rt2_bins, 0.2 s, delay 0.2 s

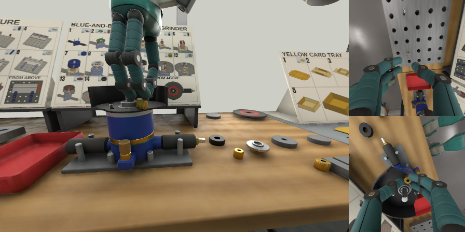R 404 19 134, -5 2 -100, -92 40 6, 13, tips 0 -16 144, 12 11 145, -12 17 147. L 372 452 195, 0 0 -100, 98 -17 0, 19, tips 0 19 145, 12 -18 146, -12 -18 147. Base. Head -6 16. Camera 190 -10 149, 96 -10 -27, -11 -99 0

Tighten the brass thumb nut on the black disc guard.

0 128 129 128 128 128 145 224 128 128 128 128 129 128 128 127 128 128 128 128 128 128 128 216 128 128 128 128 128 128 128 128 128 128 128 128 128 128
